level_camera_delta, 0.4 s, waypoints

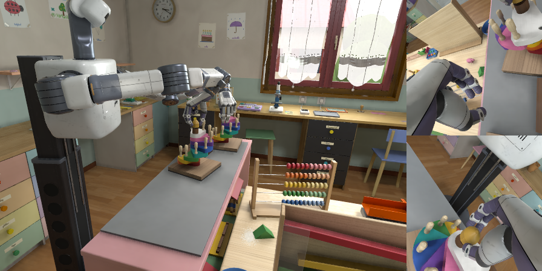R -28 295 1048, -1 99 -10, -98 -3 -21, 23, tips 14 28 124, 24 66 125, 6 66 124, -10 43 56, -22 42 51. L 106 321 1210, 0 100 0, -21 0 98, 22, tips 15 -28 124, 23 -65 125, 6 -65 126, -10 -40 66, -22 -39 60. Base. Camera 1322, 0 32 95, 100 -1 0

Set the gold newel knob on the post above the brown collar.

R500503500500503500485t502514496i499491498m500496499r500500500l500500500 L500501500t500500500i500500500r500500499l500500500 B500500500
